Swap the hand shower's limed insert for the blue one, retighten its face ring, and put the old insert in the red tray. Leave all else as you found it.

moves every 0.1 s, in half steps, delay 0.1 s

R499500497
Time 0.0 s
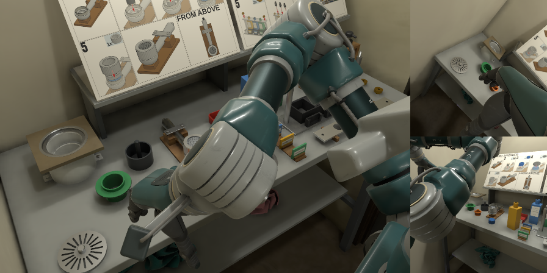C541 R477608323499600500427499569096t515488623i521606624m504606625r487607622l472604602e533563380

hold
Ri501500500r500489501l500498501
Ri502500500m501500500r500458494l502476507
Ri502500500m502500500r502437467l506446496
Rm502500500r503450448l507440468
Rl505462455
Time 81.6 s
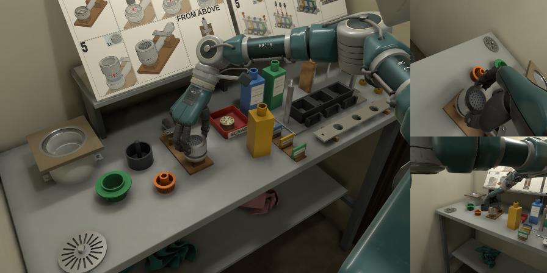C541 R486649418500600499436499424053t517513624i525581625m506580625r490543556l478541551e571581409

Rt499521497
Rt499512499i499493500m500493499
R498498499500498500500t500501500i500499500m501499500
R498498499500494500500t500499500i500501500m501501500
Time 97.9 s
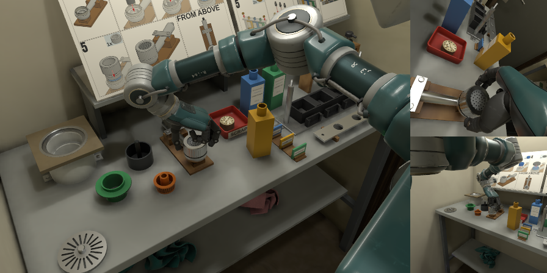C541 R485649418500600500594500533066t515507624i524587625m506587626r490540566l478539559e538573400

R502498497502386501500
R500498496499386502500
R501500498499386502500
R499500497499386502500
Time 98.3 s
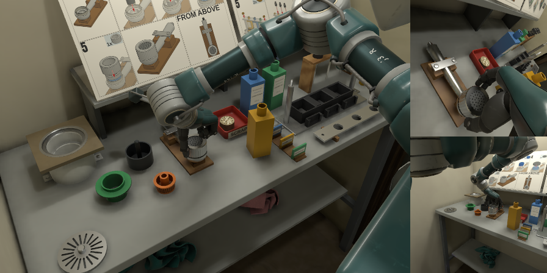C541 R486649418500600501550499587066t515507624i524587625m506587626r490540566l478539559e550565404

R500498496499386502500e607504521
R500498496501386503500
R501498498500384504500e613528510
R500498500500388504500
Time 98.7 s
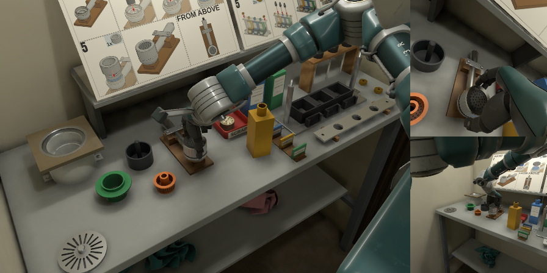C541 R485649417500600500463500593066t515507624i524587625m506587626r490540566l478539559e569564407

R500496500501404503500e575528501
R498496499501424503500
R499498502499456502500
hold
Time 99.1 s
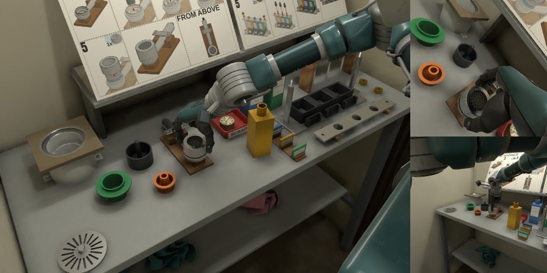C541 R486649417500600501412500548066t515507624i524587625m506587626r490540566l478539559e584568408

hold
hold
Rt500503500i500497500m500497500
R499500497500502500500t500508500i500492500m500492500
R499500497500504500500t500501500i500499500m500499499
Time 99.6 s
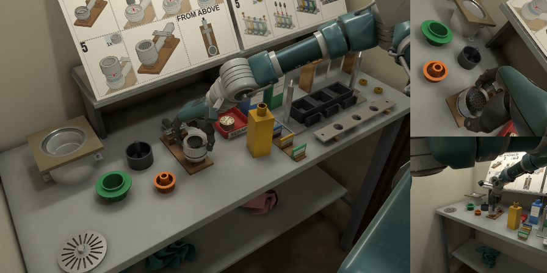C541 R486649418499600500409499542064t515507624i524587625m506586626r490540566l478539559e585568408

R500500496500506500500t500510500i500496500m500496499r500500499l501500499
R500498496t501523497i499491499m500491498r500500497l501501498
R499498497500508500500t503536492i499483498m500484496l501500497
R499498497500528500500t503536491i498483498m500484496r500500497
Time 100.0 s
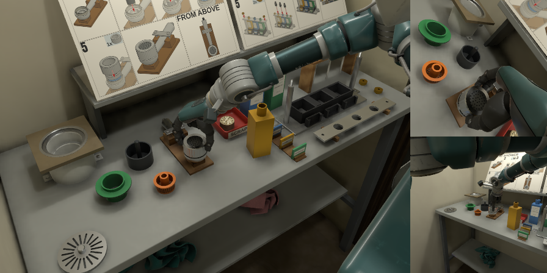C541 R486649417499600500410500544054t514512625i524582625m506581625r490540565l479539558e585568408

R499498497500552500500t504538489i498480496m500481495r500500497l500500498
R499500497501580498500i498480497r500500497l500500498
R498500499501602498500r500500497l500501498
R498500499501614498500r500500497l500501498e410506500
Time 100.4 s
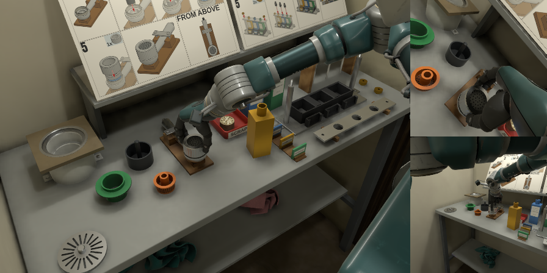C541 R486649417499600500429500571052t515514624i524581625m506581625r490540561l479539555e581570408

R499500497501616498500
R499500497502616497500t504536491i498482497m500483496r500501498l500501498
R499500497500616496500t504535491i498483497r500501498l500501498
R500500500500616496500t504533492i498484497m500484496
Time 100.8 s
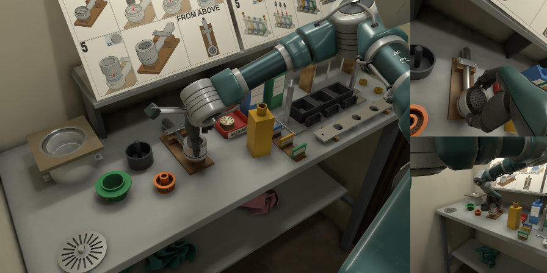C541 R485649417499600500500500600052t514513624i525580625m506580625r490540558l478541553e563572408

R500500500499616497500t504531493i498485498m500485497r500501499l500501499e412522476
R501500498499616497500t504531493i498486498m500486497e415504471
R499500497501618498500t504530494r499502499e417494468
R499500497501618498500e431494468
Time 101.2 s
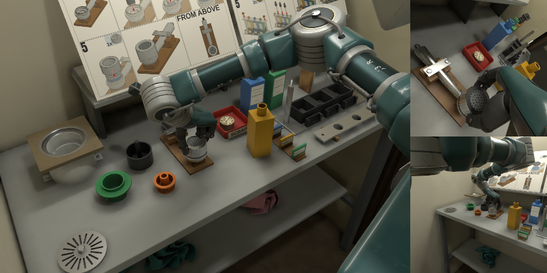C541 R485649417500600500572500569052t514513624i525580625m506580625r490541557l478542551e546575403

R499498497501616498500
R499500497499616497500t505532493i498484498m499484496
R499500497498616499500t505534492i498483498m499483496e468524484
R499498497500616500500t505536491i497482497m500482495
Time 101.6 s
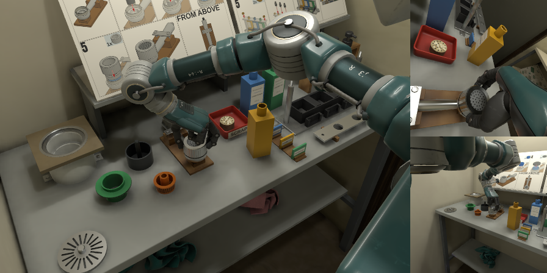C541 R486649417501600501600499496052t514513624i525581625m506581625r490543556l478542551e535577398

R498498499500616500500t504537490i497481497m500481495
R500498500498616499500i498480497
R501498498500612500500t503537490
R499496497500600500500
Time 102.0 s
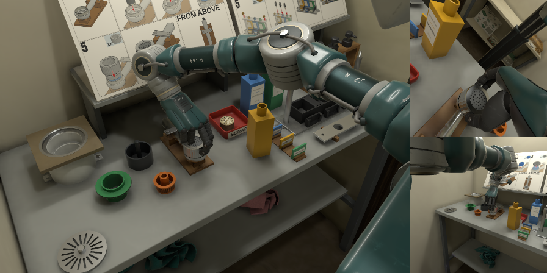C541 R486649417501600500566499425052t516514624i524581626m505581625r490543556l478542551e535581398

R499496497500584500500
R499496497498566499500t502536490i497480496
R499496497499552502500
R499496497499544502500t502534491m500482495
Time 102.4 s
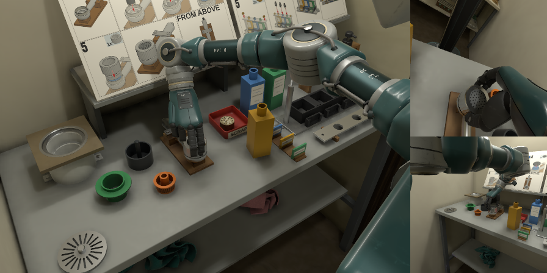C541 R486649418501600500512499401052t516514624i524581626m506581625r490543556l478542551e546582403

R499496497499542502500
R499496497500542500500
R497496496500544500500t502534491i498481497
R497496496499544502500
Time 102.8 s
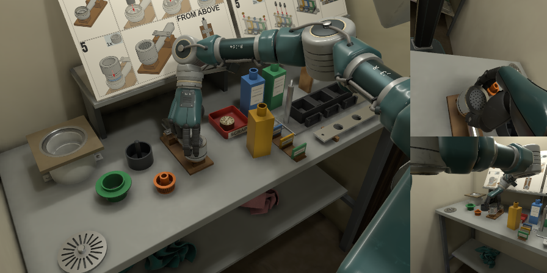C541 R486649418501600499482500402052t516514624i524581625m506581625r490543556l478542551e555582406

R497496496499542502500
R497494496499532502500
R497494498499522502500t505533492i497483497m500483495
R497496498499516502500
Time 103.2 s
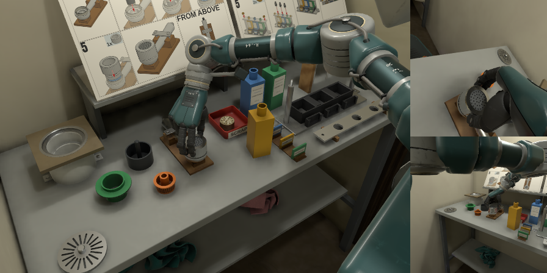C541 R486649417501600499457499410052t512514624i525580625m506581625r490543556l478542551e564581408

R497496498500516500500t507532493m499483496
R497494498502516501500
R497494498501516503500t509532493i497484498m498484496
R497496498499516502500i497485498
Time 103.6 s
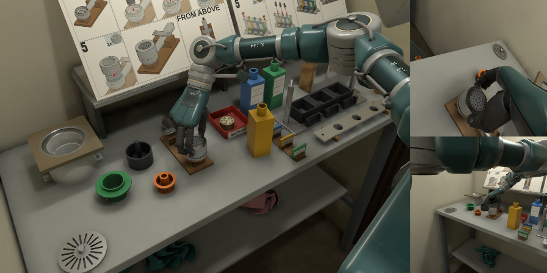C541 R486649417501600499448500414052t511513624i525580625m507581625r490543556l478542551e567581408

R497496498500518500500t510532493
R497496498500518500500
R497494498501516503500
R499498497500496500500
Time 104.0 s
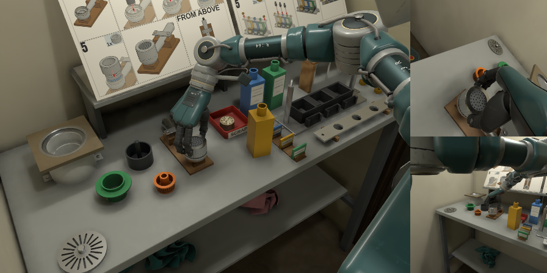C541 R486650417501600499440500420052t512513624i525580626m507581625r490543556l478542551e570580408

Rt511532493
hold
hold
hold
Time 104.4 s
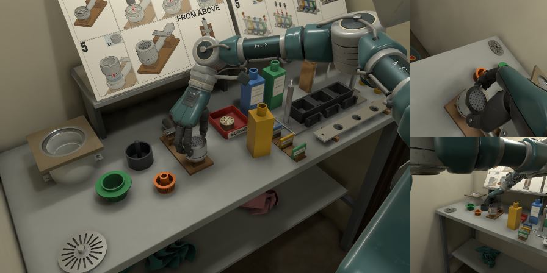C541 R486650417501600499442500418053t514513624i525580626m507580625r490543556l478542551e569580408

R500498496500498500500t506518498i498491499m499491498
R500498496500492500500t501502500i500499500m500499500
R500498496500492500500t500499500i500501500m500501500
R501496498500496500500t500499500i500502500m500502500
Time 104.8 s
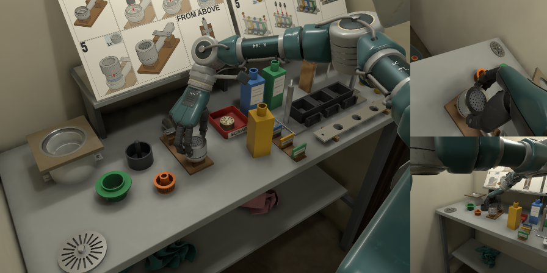C541 R486649417501600499446500416055t514511624i525581626m506581625r490543556l478542551e568581408

R501478498500498500500t500499500i500502500m500502500
R502454497500498500500t500499500i500503500m500503500
R504426493502488501500t501493500i500507500m500507500r500498502l500499501
R511410488502474501500t501489500i499512500m500512500r500498506l501498505
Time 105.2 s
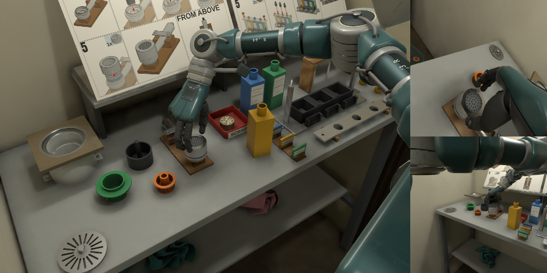C541 R486644417501600499447499415060t514509624i525584626m506584625r490543556l478542551e568579408

R523408476500458500500t501488500i499513500m500513500r500500505l500499503
R538420461500450500500i499507500m500508500r500500503l501499505
R547446453500454500500m500502500r500500502l500500503
R550468452500462500500r500500502l500500502
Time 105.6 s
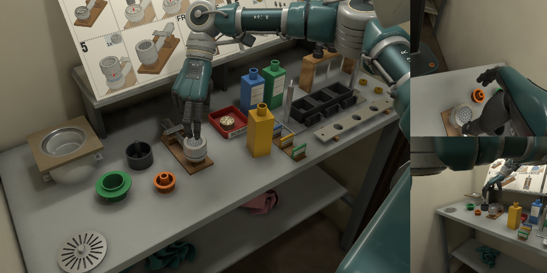C541 R491627412500600500474500404086t515496624i524597626m506597625r490541562l478540556e569572408

R543488460499474497500t500501500r500500502l500500502
R528496470499484497500r500500502
R514500483r500500502
Rl501499501
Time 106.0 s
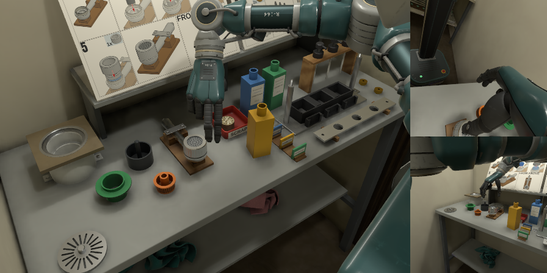C541 R499624405501600500490500401085t515497624i523597626m506597626r490541564l478540559e574570408

Rr500499501
Rr500499501
hold
hold
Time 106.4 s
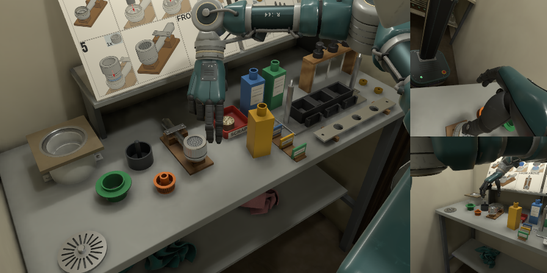C541 R499624405501600500490500401085t515497624i523597626m506597626r490540566l479539560e575570408

hold
hold
hold
hold
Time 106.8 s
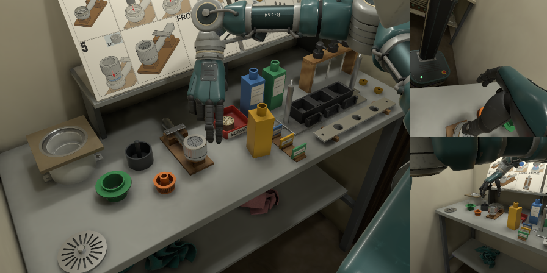C541 R499624405501600499490500401085t515497624i523597626m506597626r490540566l479539560e575570408

done
